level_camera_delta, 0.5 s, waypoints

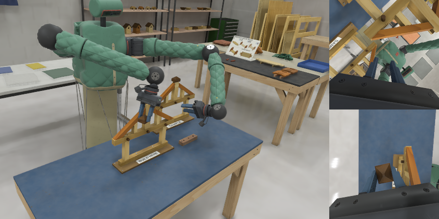R -53 576 1074, -18 95 -27, -84 0 55, 39. L 166 632 1335, -85 19 50, -41 -84 -37, 33. Base. Camera 1651, 3 44 90, 100 -8 0

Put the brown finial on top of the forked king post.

R507427632501525502461 L500500500 B500500500
